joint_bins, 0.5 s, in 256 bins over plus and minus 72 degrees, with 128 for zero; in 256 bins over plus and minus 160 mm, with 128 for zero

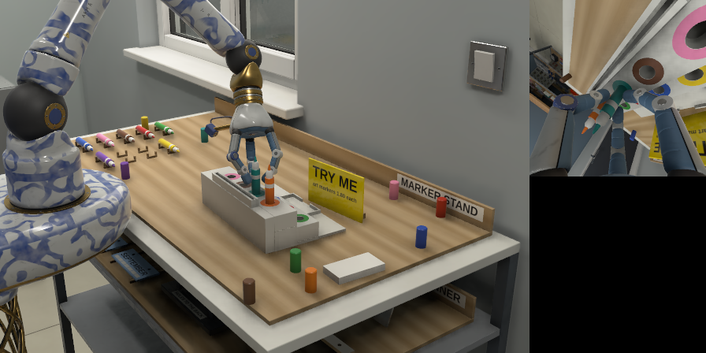R joints -23 33 -39 113 -14 48 -7, 422 -181 115, -21 -47 -86, 97 3 -26, 22, tips 0 -22 145, 15 9 145, -15 9 145. Torso joints 584. Base. Camera -270 -1221 612, 53 77 -37, 82 -57 -2

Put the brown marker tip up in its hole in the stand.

120 115 135 129 135 138 129 66 128 127 129 131 130 128 125 130 128 128 128 128 128
